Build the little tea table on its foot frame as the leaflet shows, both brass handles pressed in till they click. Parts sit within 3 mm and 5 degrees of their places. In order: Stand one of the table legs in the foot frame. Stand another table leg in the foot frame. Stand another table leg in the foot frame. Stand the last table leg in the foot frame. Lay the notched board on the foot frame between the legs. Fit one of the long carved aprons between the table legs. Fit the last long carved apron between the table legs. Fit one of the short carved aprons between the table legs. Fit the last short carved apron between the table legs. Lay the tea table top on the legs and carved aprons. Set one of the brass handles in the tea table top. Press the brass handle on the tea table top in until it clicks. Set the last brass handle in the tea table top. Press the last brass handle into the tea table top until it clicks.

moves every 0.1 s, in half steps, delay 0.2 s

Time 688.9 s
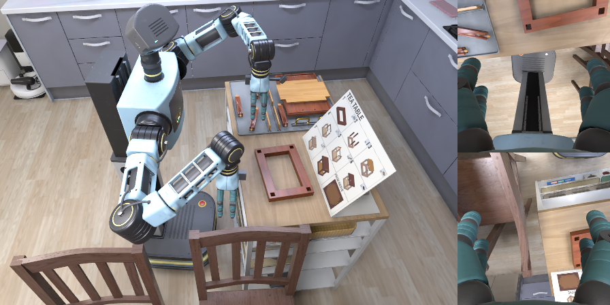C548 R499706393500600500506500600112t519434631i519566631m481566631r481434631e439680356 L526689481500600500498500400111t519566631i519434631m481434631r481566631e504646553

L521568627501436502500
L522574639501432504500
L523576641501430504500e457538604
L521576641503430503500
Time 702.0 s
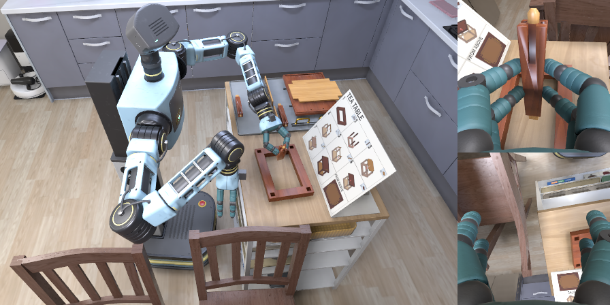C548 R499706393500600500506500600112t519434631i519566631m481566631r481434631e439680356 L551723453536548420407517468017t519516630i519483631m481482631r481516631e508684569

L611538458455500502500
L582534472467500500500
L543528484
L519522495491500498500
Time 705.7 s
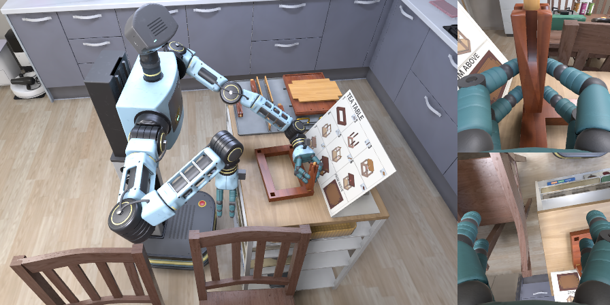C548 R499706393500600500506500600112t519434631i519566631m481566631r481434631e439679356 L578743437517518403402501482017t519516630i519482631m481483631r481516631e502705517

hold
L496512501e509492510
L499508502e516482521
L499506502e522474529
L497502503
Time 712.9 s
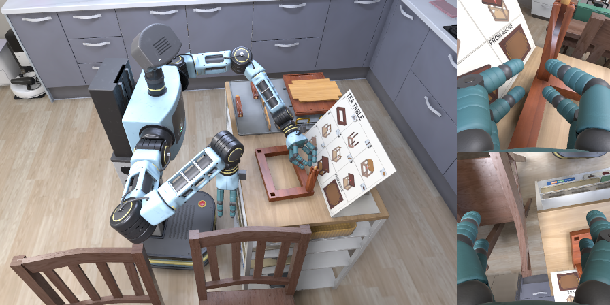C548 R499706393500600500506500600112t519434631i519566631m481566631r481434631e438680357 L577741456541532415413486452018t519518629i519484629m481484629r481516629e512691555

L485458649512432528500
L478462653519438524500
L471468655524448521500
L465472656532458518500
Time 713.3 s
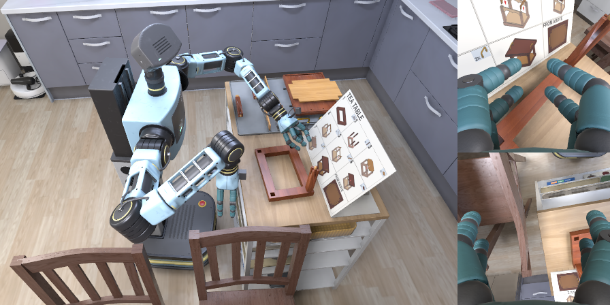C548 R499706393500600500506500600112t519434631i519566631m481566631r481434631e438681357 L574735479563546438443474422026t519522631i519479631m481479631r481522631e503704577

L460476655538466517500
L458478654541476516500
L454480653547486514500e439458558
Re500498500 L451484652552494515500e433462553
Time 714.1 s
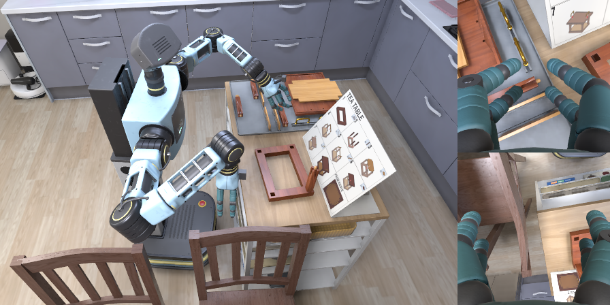C548 R499706393500600500506500600112t519434631i519566631m481566631r481434631e438680357 L561729529566573484470506405027t519522631i519478631m481479631r481522631e482693600

L436510643562546531500
L435518637559556534500
L434528627556564539500
L434542617550568541500
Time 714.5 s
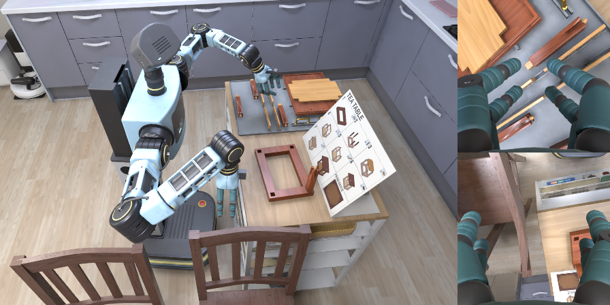C548 R499706393500600500506500600112t519434631i519566631m481566631r481434631e439680357 L551729554554584501452532419027t519522631i519478631m481479631r481522631e467691607

L434556604545572544500
L438568595538570544500
L448570578529560540500
L460568558523548531500
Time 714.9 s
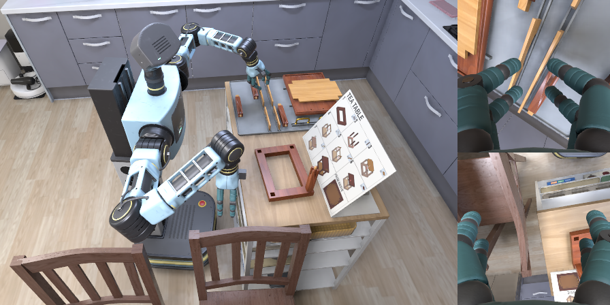C548 R499706393500600500506500600112t519434631i519566631m481566631r481434631e439680357 L539735574537592511419537455027t519522631i519478631m481479631r481522631e455692610

L475552538514530521500
L487536520507516511500
L496518509503506503500
hold
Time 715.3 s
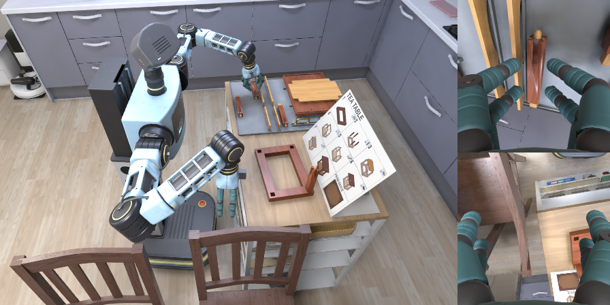C548 R499706394500600500506500600112t519434631i519566631m481566631r481434631e439680357 L531747586521596516403523488027t519522631i519478631m481479631r481522631e451693611

hold
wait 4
L499498496
hold
hold
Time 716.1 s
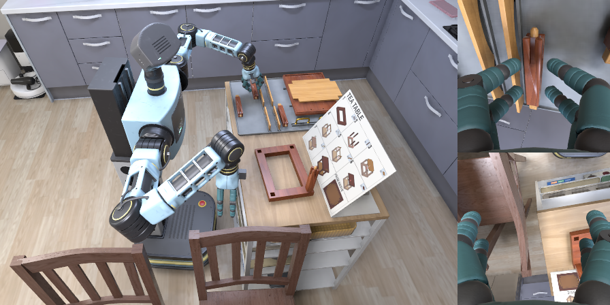C548 R499706393500600500506500600112t519434631i519566631m481566631r481434631e439680357 L531749587521597516403522490027t519522631i519478631m481479631r481522631e451693611

hold
L498500501
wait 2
L500506500
L501512502
L503524503
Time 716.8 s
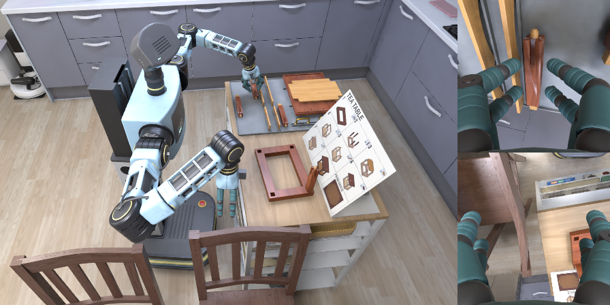C548 R499706393500600500506500600112t519434631i519566631m481566631r481434631e439680357 L531749587521596516403522490027t519522631i519478631m481479631r481522631e451693611

L503532505
L505536505
L505534505t500495500i500505500m500505500r500495500
L503526505
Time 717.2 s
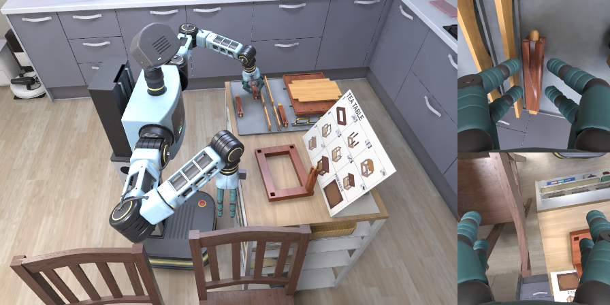C548 R499706393500600500506500600112t519434631i519566631m481566631r481434631e439680357 L532753587521597516403522490027t519522631i519478631m481479631r481522631e451694611

L501516504t500495500i500505500m500505500r500495500
L501508502t500500499i500500499m500499500r500495500
Lt500494498i500508497m500509497r500492497
L501506502t500484493i500523490m500525489r500478490
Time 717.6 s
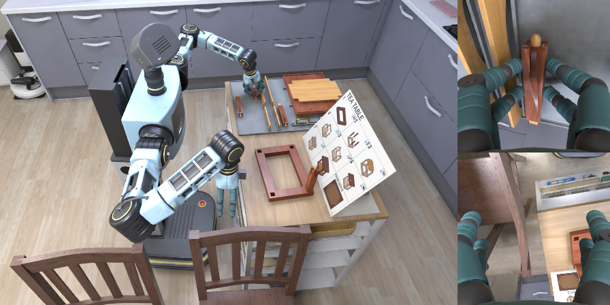C548 R499706393500600500506500600112t519434631i519566631m481566631r481434631e439680357 L533757588521596516403523490021t519519632i519481631m481481631r481519631e452694611

Lt500475488i500535481m500537479r500466480
Lt500474487i500537478m500538477r500464478
R498498501 Lt500475488
L498500501
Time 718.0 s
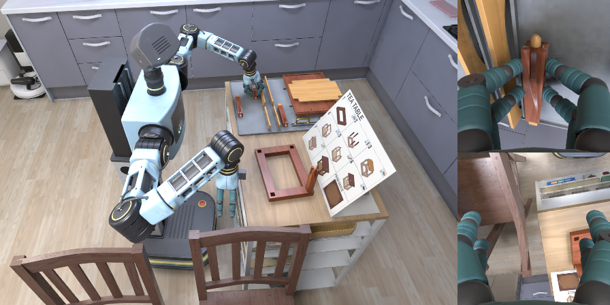C548 R499706393500600500506500600112t519434631i519566631m481566631r481434631e439680357 L533758588521596516403523490017t519517630i519483630m481482631r481516630e453694611

L496494499
L498478494498500501500
L501458487
L514436476
L531418461
L554402446
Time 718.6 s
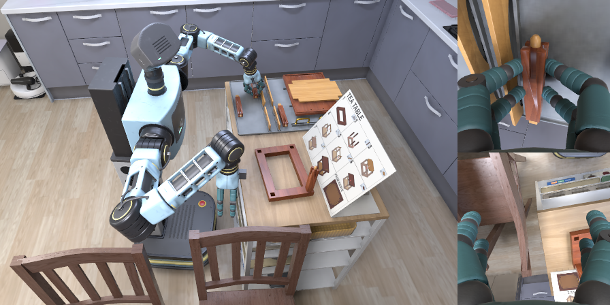C548 R499706393500600500506500600112t519434631i519566631m481566631r481434631e439680357 L533755587521597516403522490017t519517630i519483630m481482631r481516630e453694611

Re500502500 L574394435e602480473
L586388428498500499500
L592386424495500497500
L592386424491498496500
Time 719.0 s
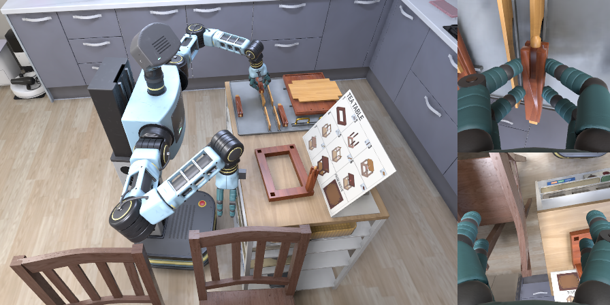C548 R499706393500600500506500600112t519434631i519566631m481566631r481434631e439680357 L541740579520597515403522490017t519517630i519483630m481482631r481516630e463693609

L591386422488498493500
L588390419483498492500
L583400414479498489500
L569418401472498489500
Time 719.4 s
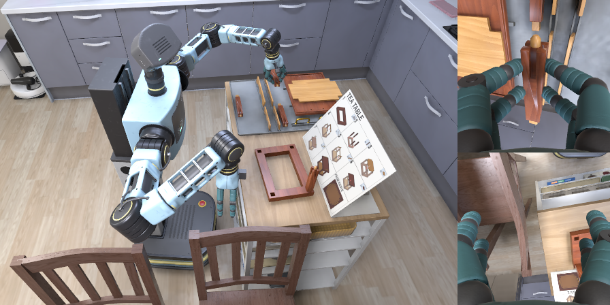C548 R499706393500600500506500600112t519434631i519566631m481566631r481434631e439681357 L557721567521597511403523488017t519517630i519483630m481482631r481516630e482686600

L552440385466498488500
L533462367461498485500
L519482352457498485500
L511494344455498485500
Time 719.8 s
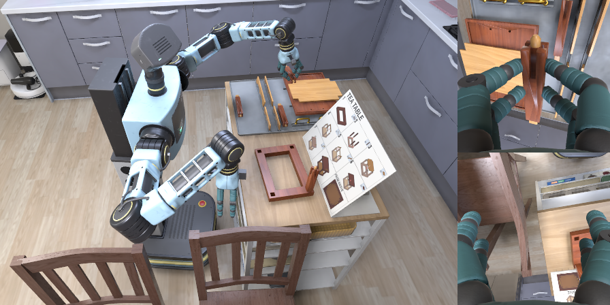C548 R499706393500600500506500600112t519434631i519566631m481566631r481434631e439681357 L570706550526597497405525483017t519517630i519483630m481482631r481516630e494681589

L508502341453498488500e525512471
L507502339451498488500
L507504339451498488500
L505504337449498489500
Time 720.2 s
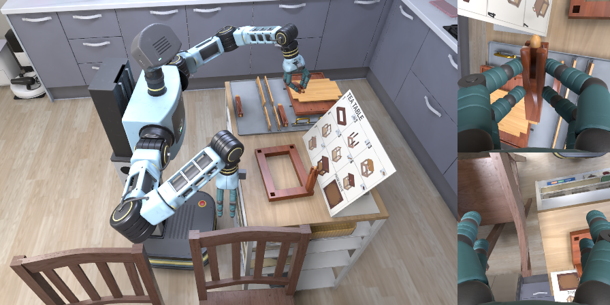C548 R499706393500600500506500600112t519434631i519566631m481566631r481434631e439681357 L573704524533591475407527475017t519517630i519483630m481482631r481516630e499682583

L505504337450500490500
L503504340450500490500
L498506343450500490500
L483514349448502493500
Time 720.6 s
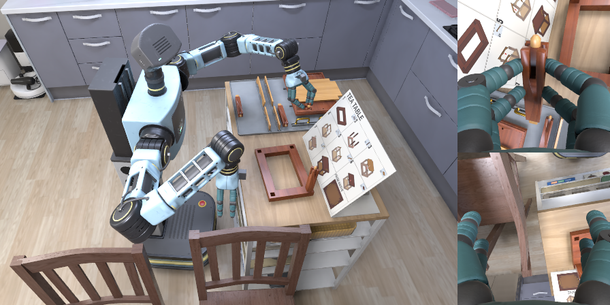C548 R499706393500600500506500600112t519434631i519566631m481566631r481434631e439681357 L575704500538580455409525468017t519517630i519483630m481482631r481516630e504685576

L461526359448502493500
L437540372449502495500
L413552382449504495500
L396560389449506495500
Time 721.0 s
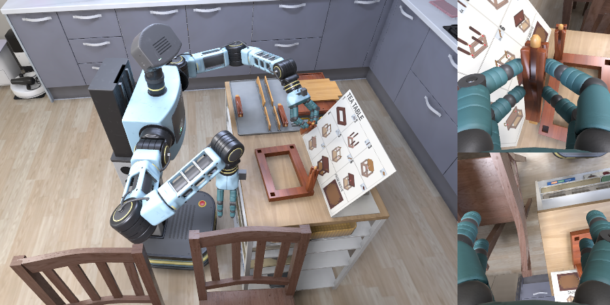C548 R499706393500600500506500600112t519434631i519566631m481566631r481434631e439681357 L574706469541561432410518461017t519517630i519483630m481482631r481516630e508692568

L386564391450508497500
L388564395451508496500
L393562402454508498500
L410560418460506498500
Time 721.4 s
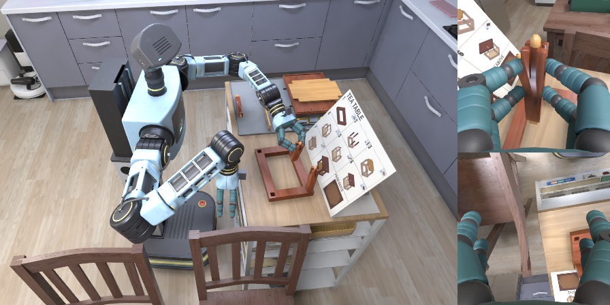C548 R499706393500600500506500600112t519434631i519566631m481566631r481434631e439681357 L559715449542539418409510459017t519517630i519483630m481482631r481516630e508705565

L430554440470506497500t500476489i500536479m500538476
L455544462481504499500e456588466
L475534484489502499500
L490520494
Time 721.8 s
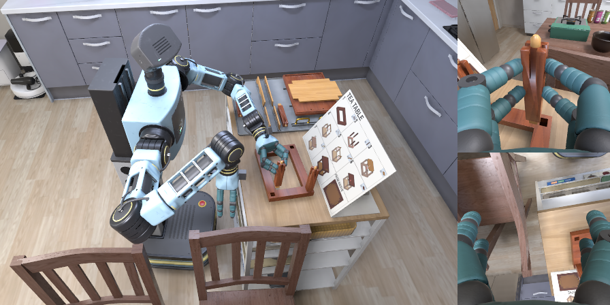C548 R499706393500600500506500600112t519434631i519566631m481566631r481434631e439681357 L544725434539518410408501461017t519517630i519483630m481482631r481516630e503727557

L496510501
hold
L499500502
hold
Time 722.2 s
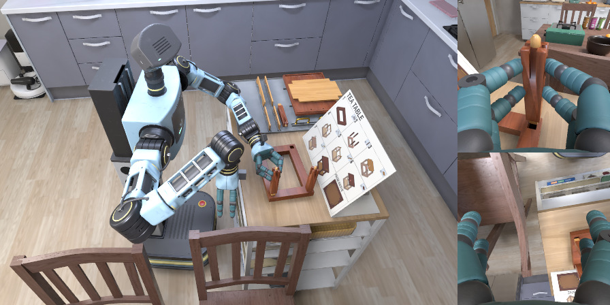C548 R499706393500600500506500600112t519434631i519566631m481566631r481434631e439680357 L541729431538514408408500462017t519517630i519483630m481482631r481516630e498735554

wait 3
L497498505
hold
hold
L499498502
hold
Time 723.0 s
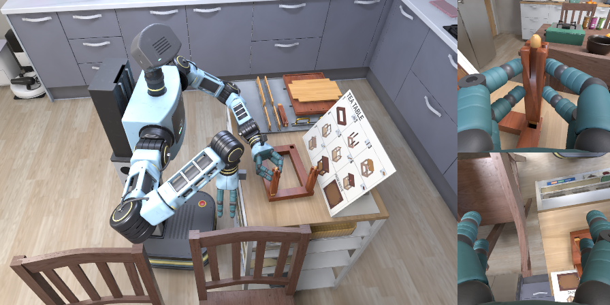C548 R499706393500600500506500600112t519434631i519566631m481566631r481434631e439680357 L541729432538514408408500462017t519517630i519483630m481482631r481516630e498735554

hold
L501500502502500499500
L501502504502500501500
L501508504504502501500
L501512504
L501514504
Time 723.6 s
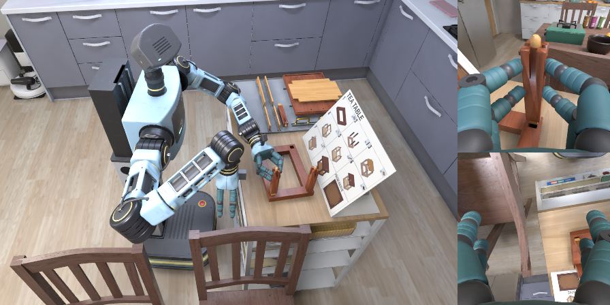C548 R499706393500600500506500600112t519434631i519566631m481566631r481434631e439680357 L541730432538514409408500462017t519517630i519483630m481482631r481516630e499734555

L499512502
hold
hold
hold
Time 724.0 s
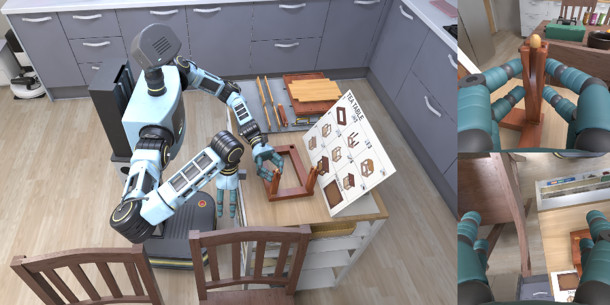C548 R499706393500600500506500600112t519434631i519566631m481566631r481434631e439680357 L542732432537516408407500463017t519517630i519483630m481482631r481516630e499733555

hold
L501508502
L499512502
L499520502
L498528501e486518495
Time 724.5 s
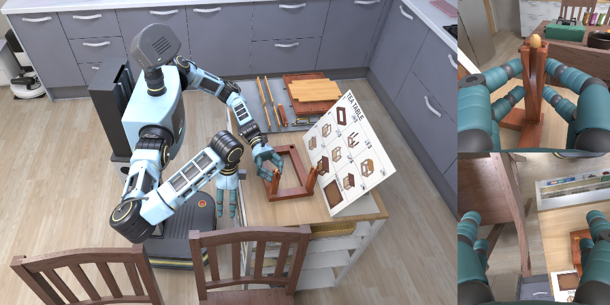C548 R499706393500600500506500600112t519434631i519566631m481566631r481434631e439680357 L542732432537515408407500463017t519517630i519483630m481482631r481516630e499734555

L500536500503498503500e483524492
L502542499e481524492
L502542499t499476488i500536478m500537478e486520495
L502536499e489514497
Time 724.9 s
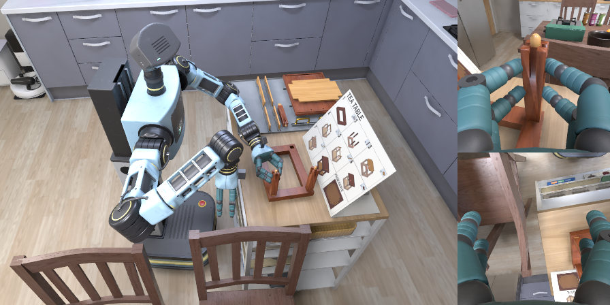C548 R499706393500600500506500600112t519434631i519566631m481566631r481434631e439680357 L541734432537515408407500462017t519517630i519483630m481482631r481516630e497735555

hold
hold
hold
L499518498
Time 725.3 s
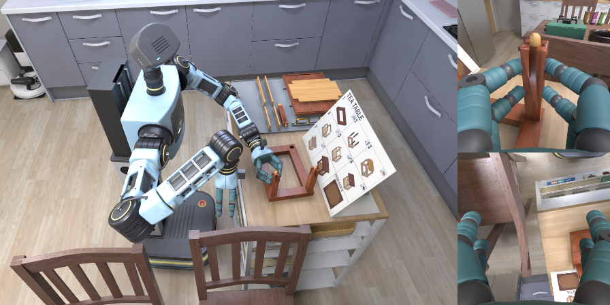C548 R498706393500600500506500600112t519434631i519566631m481566631r481434631e439680357 L541736432537515408407500462017t519516630i519483630m481482631r481516630e496737554

L499510498504500501500t500481491i500529485m500529485r500472485
L499506498504500501500t500493498i500510497m500511497r500490497
L499504498t500501500i500499500m500499500r500501500
L499504498t500503500i500497500m500497500r500503500
Lt500505500i500496500m500496500r500505500
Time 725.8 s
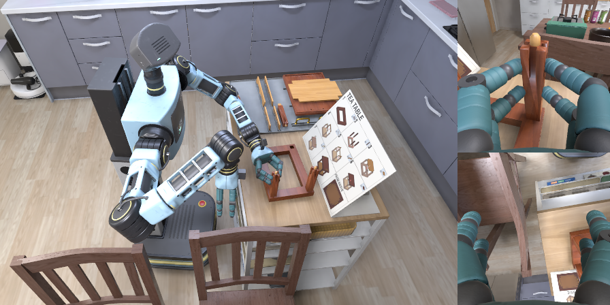C548 R499706393500600500506500600112t519434631i519566631m481566631r481434631e439680357 L541736432537516409407501462018t519517630i519483631m481482631r481516630e496737554

hold
hold
Lt500502500i500498500m500498500r500503500
Lt499502501i500498500
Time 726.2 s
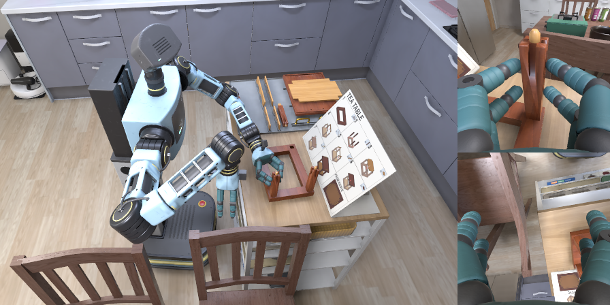C548 R499706393500600500506500600112t519434631i519566631m481566631r481434631e439680357 L542737431537517409407500462026t519521630i519479631m481478631r481521631e496737554

hold
Lm500499500r500501500
L496494507i500499500
L493486514
L487476530504500501500
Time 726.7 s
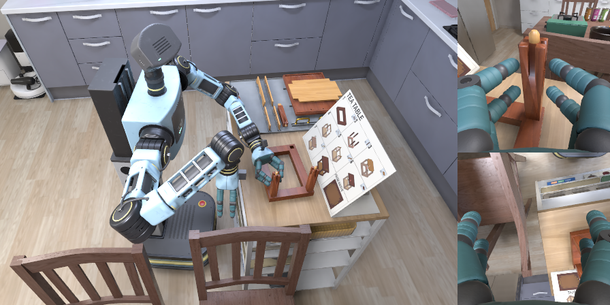C548 R499706393500600500506500600112t519434631i519566631m481566631r481434631e439680357 L542737432537517409407500462031t518524631i519476631m481476631r481524631e496737554

L482468550509500502500r500501500
L475468579522500505500
L470476605537502507500
L466488631553502511500
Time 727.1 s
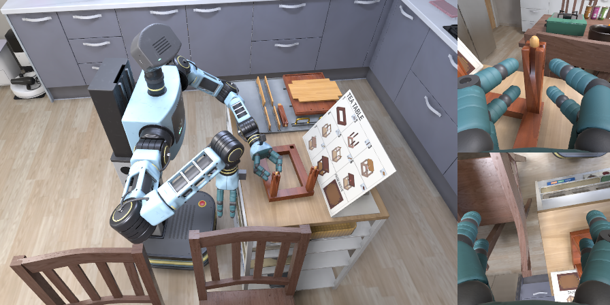C548 R499706393500600500506500600112t519434631i519566631m481566631r481434631e439680357 L540733437537520410408501462032t518524631i519476631m481476631r481524631e496736558

L465502648568504513500
L464510661579506516500
L463514665584508519500r500499500
L461516667584510521500
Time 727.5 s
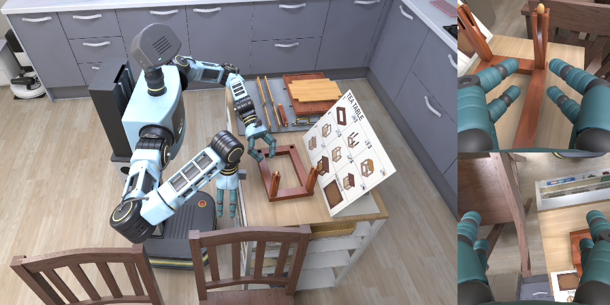C548 R499706393500600500506500600112t519434631i519566631m481566631r481434631e439681357 L535732455535543417407506463032t518524631i519476631m481476631r481525631e498723574

L461518667585512523500
L461518667585512525500
L463518665584514528500
L463518665582514528500
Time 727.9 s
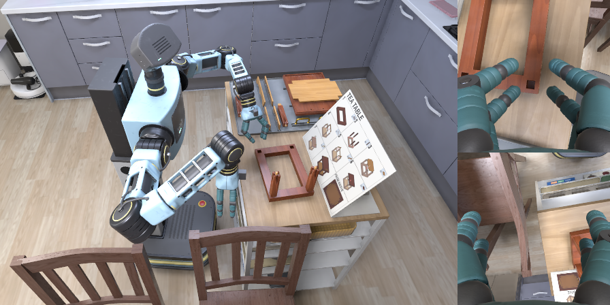C548 R499706393500600500506500600112t519434631i519566631m481566631r481434631e439681357 L528736487524583450404511473032t518524631i519476631m481476631r481524631e496707586

L463520665578512529500
L463520667569512525500
L464520669556508523500
L463522667541506516500
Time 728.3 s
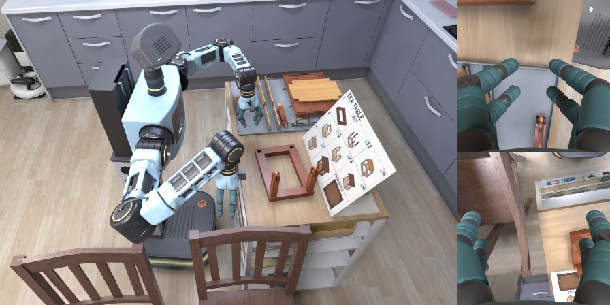C548 R499706393500600500506500600112t519434631i519566631m481566631r481434631e439681357 L522740515508599490401506484032t518524631i519476631m481476631r481524631e493700591

L463524665526504512500
L465528650
L469530626
L479528592504500501500
